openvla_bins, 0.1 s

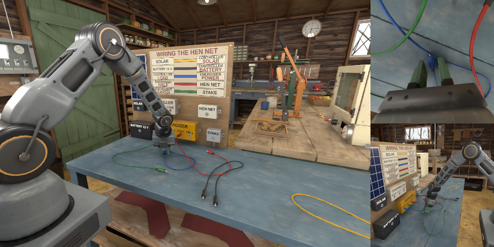R -97 126 832, -2 82 57, 99 -4 9, 27. Base. Camera 375, -1 -96 -28

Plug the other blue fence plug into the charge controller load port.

128 129 128 128 128 128 74 128 128 128
